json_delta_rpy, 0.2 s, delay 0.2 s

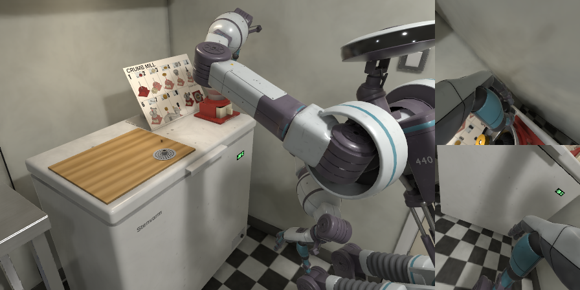R 250 131 521, 0 0 -100, 100 8 0, 119, tips 21 -14 152, 30 130 154, 6 130 155. L 942 -75 1084, 1 0 -100, -99 12 -1, 18, tips 22 -37 152, 35 -74 155, 8 -78 155. Base. Camera -236 824 1428, 72 -51 -47, -57 -82 1

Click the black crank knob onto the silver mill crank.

{"left": {"position": {"x": -0.6, "y": 0.8, "z": 30.2}, "grip": 0.44, "thumb": {"thumb_x": -0.1, "thumb_y": 8.0, "thumb_z": 1.2}, "index": {"index_x": -2.0, "index_y": -7.1, "index_z": 0.7}, "middle": {"middle_x": 0.0, "middle_y": -8.7, "middle_z": 0.6}}}
